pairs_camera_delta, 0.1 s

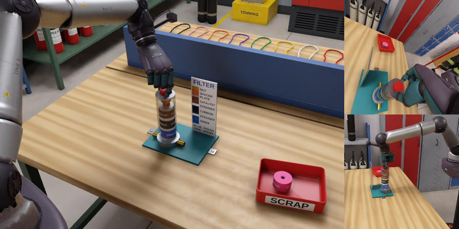R -24 -71 1051, 5 81 58, 49 49 -72, 13, tips 15 27 124, 15 65 125, 6 45 62, -10 43 56, -22 42 51. Base. Camera 762, -5 -81 -59

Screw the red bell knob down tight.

position x=+0 y=+0 z=+1 rotation rx=+0.3 ry=+0.9 rz=+0.7 grip=-13 thumb thumb_x=+5 thumb_y=+19 thumb_z=-6 index index_x=+2 index_y=-19 index_z=-7 ring ring_x=+0 ring_y=+0 ring_z=+0 little little_x=+0 little_y=+0 little_z=+0 | base forward=+0 left=+0 turn_left=+0.0
